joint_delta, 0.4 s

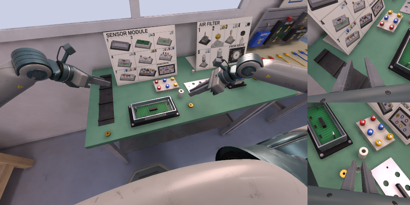R joints -2 85 -3 135 -93 55 -6, 460 -337 915, 37 44 -82, 77 -64 0, 15. L joints 69 47 -61 127 -111 72 26, 590 100 988, 42 -51 -75, -77 -64 0, 34. Torso joints 655. Camera 125 -21 1372, 57 -17 -80, -28 -96 0

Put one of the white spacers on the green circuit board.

R724348425507539714463485 L500500500500500499499500
